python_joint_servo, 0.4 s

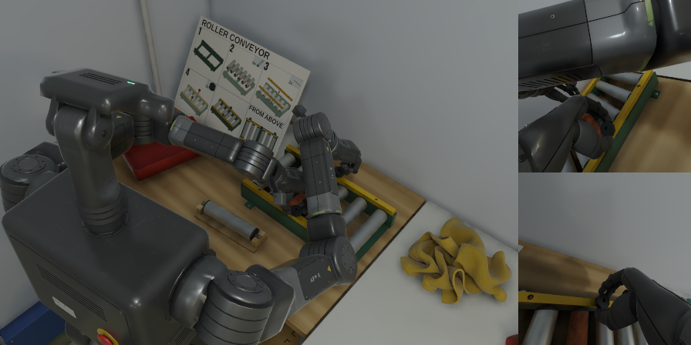R joints 56 10 -40 78 4 -100 62, 618 -141 85, 0 0 -100, 83 -56 0, 25, tips 15 28 124, 24 69 126, 6 69 125, -10 40 66, -21 39 60. L joints 78 11 -87 101 45 -71 58, 444 -110 85, 0 -1 -100, -81 58 0, 22, tips 13 -30 124, 25 -67 125, 7 -66 125, -10 -41 57, -22 -41 52. Torso joints 275. Base. Camera -247 -435 1026, 58 36 -73, 54 -84 1
right.servo_j([0.979, 0.167, -0.694, 1.358, 0.073, -1.742, 1.091])
right.gripper.move(0.025)
right.move_thumb(0.015, 0.028, 0.124)
right.move_index(0.024, 0.069, 0.126)
right.move_middle(0.006, 0.069, 0.125)
right.move_ring(-0.010, 0.040, 0.066)
right.move_little(-0.021, 0.039, 0.060)
left.servo_j([1.359, 0.192, -1.512, 1.758, 0.780, -1.244, 1.004])
left.gripper.move(0.022)
left.move_thumb(0.013, -0.030, 0.124)
left.move_index(0.025, -0.067, 0.125)
left.move_middle(0.007, -0.066, 0.125)
left.move_ring(-0.010, -0.041, 0.057)
left.move_little(-0.022, -0.041, 0.052)
torso.move(0.275)
base.move(0.000, 0.000, 0.000)

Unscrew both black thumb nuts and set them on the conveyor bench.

right.servo_j([0.937, 0.321, -0.671, 1.463, 0.391, -1.465, 0.594])
right.gripper.move(0.006)
right.move_thumb(0.017, 0.050, 0.117)
right.move_index(0.022, 0.055, 0.123)
right.move_middle(0.006, 0.056, 0.121)
right.move_ring(-0.010, 0.040, 0.061)
right.move_little(-0.020, 0.039, 0.056)
left.servo_j([1.409, 0.255, -1.538, 1.631, 1.232, -0.925, 0.219])
left.gripper.move(0.028)
left.move_thumb(0.013, -0.026, 0.124)
left.move_index(0.025, -0.071, 0.126)
left.move_middle(0.006, -0.070, 0.125)
left.move_ring(-0.009, -0.041, 0.058)
torso.move(0.277)
